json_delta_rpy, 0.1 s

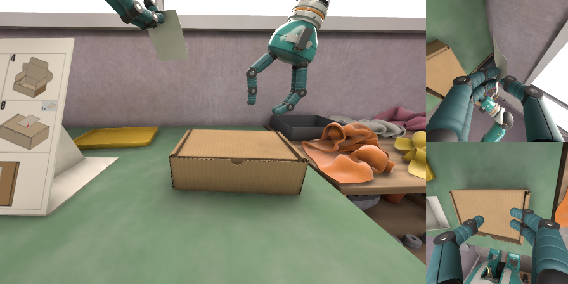R 552 -116 998, 0 33 -94, -6 -94 -33, 44, tips 0 -31 145, 12 30 147, -12 30 147. L 580 115 1161, 65 -53 -54, 59 -9 80, 0, tips 0 8 145, 12 -4 145, -12 -5 146. Base. Head 0 22. Camera 200 0 1048, 93 0 -37, 0 -100 0

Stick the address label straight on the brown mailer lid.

{"left": {"position": {"x": -1.4, "y": -4.0, "z": -1.3}}}
